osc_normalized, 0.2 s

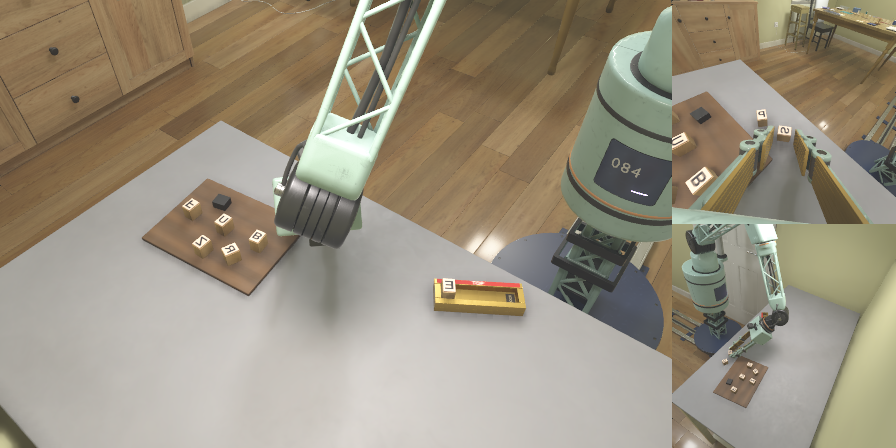R 612 -420 33, -52 -49 -70, -69 72 0, 40. Base. Camera 1120 47 730, -52 -43 -74, -62 78 -2

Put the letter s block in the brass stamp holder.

[-0.005, -0.002, 0.098, 0.066, -0.035, -0.014, 0.55, 0.000, 0.000, 0.000]
